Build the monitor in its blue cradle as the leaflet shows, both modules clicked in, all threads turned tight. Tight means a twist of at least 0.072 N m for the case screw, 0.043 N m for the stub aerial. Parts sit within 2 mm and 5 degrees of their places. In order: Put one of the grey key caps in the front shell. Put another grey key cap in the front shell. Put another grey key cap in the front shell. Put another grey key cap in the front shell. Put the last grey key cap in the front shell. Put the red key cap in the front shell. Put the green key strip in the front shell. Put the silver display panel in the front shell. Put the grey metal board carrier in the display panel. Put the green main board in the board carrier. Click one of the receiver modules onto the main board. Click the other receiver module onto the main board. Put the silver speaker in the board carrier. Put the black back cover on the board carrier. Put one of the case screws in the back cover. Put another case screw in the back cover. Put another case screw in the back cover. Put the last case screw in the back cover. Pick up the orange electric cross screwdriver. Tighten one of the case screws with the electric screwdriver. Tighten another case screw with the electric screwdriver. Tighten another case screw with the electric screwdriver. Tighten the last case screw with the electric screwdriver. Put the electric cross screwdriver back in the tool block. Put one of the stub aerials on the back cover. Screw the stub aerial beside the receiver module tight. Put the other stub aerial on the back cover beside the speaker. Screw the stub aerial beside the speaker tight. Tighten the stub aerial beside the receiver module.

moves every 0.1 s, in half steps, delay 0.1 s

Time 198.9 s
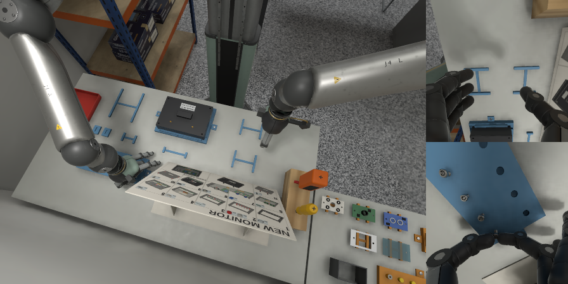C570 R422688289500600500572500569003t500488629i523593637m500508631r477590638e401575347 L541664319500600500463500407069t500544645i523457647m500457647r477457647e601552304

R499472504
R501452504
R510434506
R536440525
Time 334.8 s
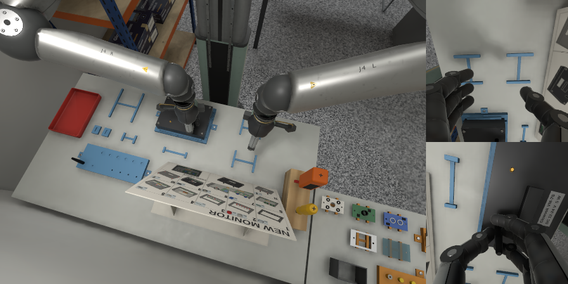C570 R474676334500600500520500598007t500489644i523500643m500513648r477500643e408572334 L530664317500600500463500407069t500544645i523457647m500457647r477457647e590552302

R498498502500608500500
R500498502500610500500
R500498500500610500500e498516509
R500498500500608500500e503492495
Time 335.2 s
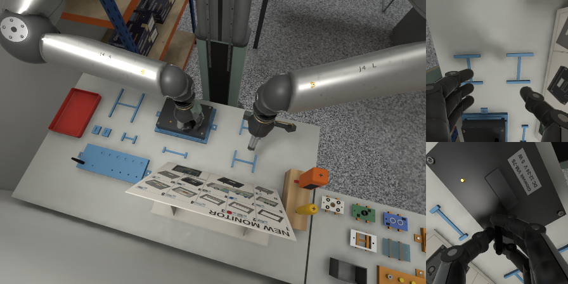C570 R473676334500600500585500553007t500489644i523500643m500514648r477500643e406577337 L530664317500600500463500407069t500544645i523457647m500457647r477457647e591552302

R502498500500610500500i500499500m500484493r500499500e503494497
R502498500500606500500e503492495
R500498498500588500500
R500498498500566500500e500504502
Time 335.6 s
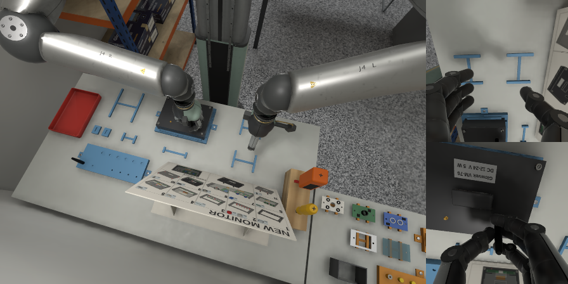C570 R474676334500600500598500480006t500489644i523500643m500513647r477499643e406577337 L530664317500600500463500407069t500544645i523457647m500457647r477457647e590552302

R500498498500558500500e502498500
R499498496500556500500e506488492
R499498496500554500500
R499498496498554500500
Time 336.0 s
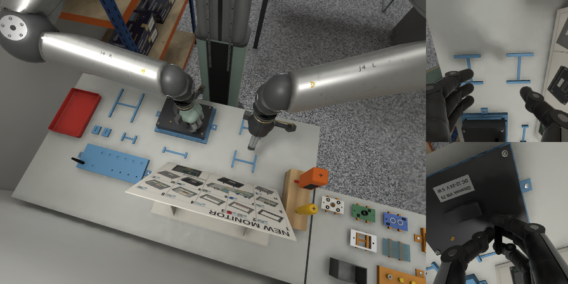C570 R474676335500600501581500441006t500489645i523500643m500513647r477499643e406576337 L531664317500600500463500407069t500544645i523457647m500457647r477457647e590552302

R499498496498556500500e499508504
R497498497500556500500e503492495
R497498497500554500500e505486493
R497498497500554502500
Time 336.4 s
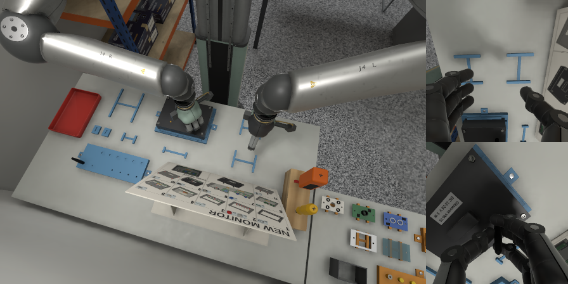C570 R474676335500600501549500413006t500489645i523500643m500513647r477499643e406576337 L530664317500600500463500407069t500544645i523457647m500457647r477457647e590552302

R497498497498554502500
R497498497498550500500
R497498497500532500500
R495498497500512500500
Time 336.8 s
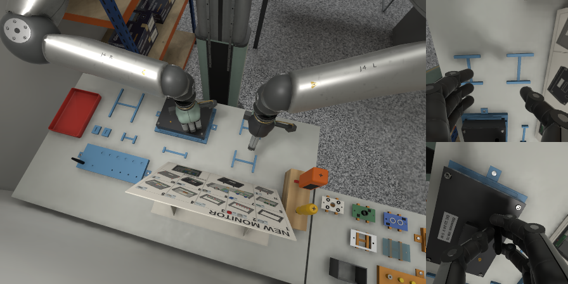C570 R474676334500600501517501402007t500488645i523500643m500513647r477499643e406579338 L531664317500600500463500407069t500544645i523457647m500457647r477457647e590552302

R498498498498502500500
hold
hold
R497498497t500510495m500488495
Rt500504498m500495498
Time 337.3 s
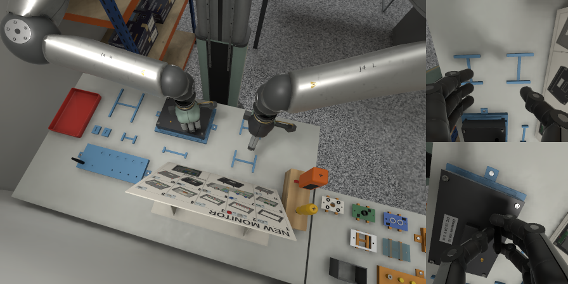C570 R474676334500600500516500401007t500488645i523500643m500513647r477499643e406579338 L530664317500600500463500407069t500544645i523457647m500457647r477457647e590552302

Rt500500499m500501500
Rt500500499i500501500r500501500
Rt500501500i500502500m500502500r500502500
Rt500501500
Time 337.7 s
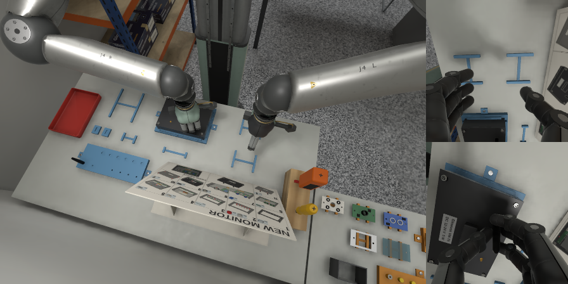C570 R474676334500600500516500401011t500485645i523500643m500514647r477500643e406579338 L530664317500600500463500407069t500544645i523457647m500457647r477457647e590552302

Rt500499500i500503500m500503500r500503500
Rt500495499i500510501m500506500r500510501
Rt500495499i500513503m500504500r500513503
Rt500495499i500511503m500501500r500512503
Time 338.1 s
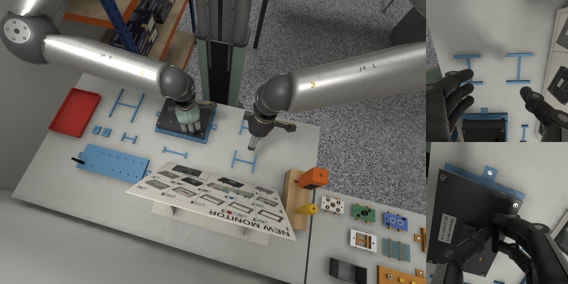C570 R474676334500600500516500401019t500481645i523509644m500518647r477508644e406579338 L531664317500600500463500407069t500544645i523457647m500457647r477457647e590552302

Rt500499500i500507502r500508502
R499492504t500501500i500504501
R499484504i500503501e498484492
R498472502e500468484
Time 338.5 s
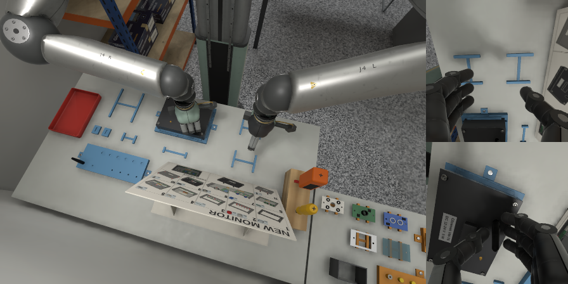C570 R474674334500600500516500401020t500480645i523516646m500518647r477516646e406577337 L530664317500600500463500407069t500544645i523457647m500457647r477457647e590552302

R498460502e501454479
R498456502e500454482
R499458504e500456484
R499474504e502472489
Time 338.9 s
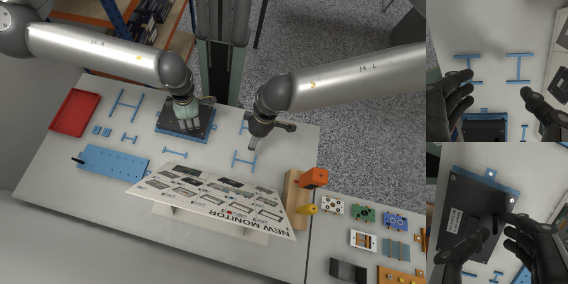C570 R474666334500600500516500401019t500481645i523517647m500518647r477516646e406568333 L531664317500600500463500407069t500544645i523457647m500457647r477457647e590552302

hold
R498498502
hold
R497498503t500499500i500502500m500501499r500503500
R483490498500492500500
R463482492500484498500i500502500m500501500
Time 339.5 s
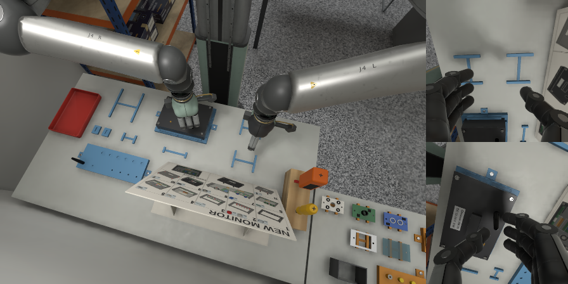C570 R472664333500600500519500402020t500480645i523518647m500518646r477518646e405565333 L531664317500600500463500407069t500544645i523457647m500457647r477457647e590552302

R434486482500472498500t500499500
R408494476498460498500
R395498472497454497500
R395498472497454497500e419464549
